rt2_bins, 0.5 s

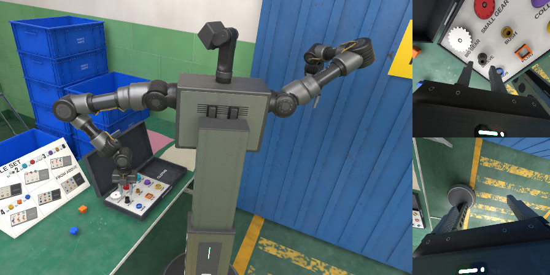R 374 -493 1299, 0 0 -100, -1 -100 0, 110. L 57 418 903, 0 1 -100, 4 -100 -1, 37. Base. Camera -997 122 1845, 87 -6 -50, -3 -100 8

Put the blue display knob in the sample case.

0 128 128 128 128 128 128 0 104 153 128 127 129 128 151 128 128 128
